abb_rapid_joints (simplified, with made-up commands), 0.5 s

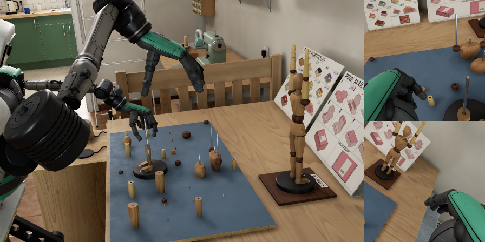R joints 120 37 -73 100 -99 101 -120, 488 -94 421, 0 -1 -100, 100 0 0, 96, tips 15 -12 123, 21 106 124, 4 106 125, -13 107 122, -28 104 102. L joints 115 107 -117 122 71 -43 50, 441 392 114, 14 -37 -92, -94 -34 0, 24, tips 15 -19 124, 15 -74 125, 7 -43 74, -10 -40 66, -21 -39 60. Torso joints 255. Base. Camera 391 -965 679, 12 93 -36, 98 -16 -7
T_ROB_R: MoveAbsJ [119.8,37.1,-72.7,99.9,-99.4,100.8,-119.9], v10, fine, tool0;
T_ROB_R: g_MoveTo 96.0;
T_ROB_R: Set_thumb [14.9,-12.0,123.1];
T_ROB_R: Set_index [21.1,105.6,124.2];
T_ROB_R: Set_middle [3.9,106.3,125.3];
T_ROB_R: Set_ring [-12.6,106.7,121.6];
T_ROB_R: Set_little [-28.2,104.4,102.2];
T_ROB_L: MoveAbsJ [114.9,106.8,-117.2,122.2,70.7,-42.7,49.6], v10, fine, tool0;
T_ROB_L: g_MoveTo 24.5;
T_ROB_L: Set_thumb [15.2,-19.2,123.9];
T_ROB_L: Set_index [14.7,-74.3,124.9];
T_ROB_L: Set_middle [6.6,-43.1,73.7];
T_ROB_L: Set_ring [-10.2,-40.0,65.9];
T_ROB_L: Set_little [-21.1,-39.0,59.7];
Set_torso [254.6];
Set_base [0.0,0.0,0.0];

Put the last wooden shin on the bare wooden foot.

T_ROB_R: MoveAbsJ [120.0,36.1,-72.9,99.4,-99.5,101.0,-119.6], v10, fine, tool0;
T_ROB_L: MoveAbsJ [114.7,106.9,-117.4,121.4,71.5,-42.1,48.5], v10, fine, tool0;
T_ROB_L: g_MoveTo 24.4;
T_ROB_L: Set_thumb [15.3,-19.6,123.9];
T_ROB_L: Set_index [14.6,-74.2,124.9];
T_ROB_L: Set_middle [6.6,-43.1,73.8];
T_ROB_L: Set_ring [-10.3,-39.9,65.9];
T_ROB_L: Set_little [-20.7,-39.0,59.8];
Set_base [0.0,15.9,0.0];
